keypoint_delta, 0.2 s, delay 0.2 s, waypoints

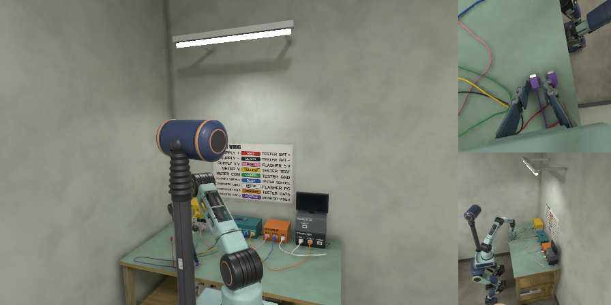R -197 746 1323, 28 96 -9, -29 0 -96, 29. Base. Camera 1510, 0 15 99, 100 3 0

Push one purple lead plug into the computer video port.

R501500500491500472507500527
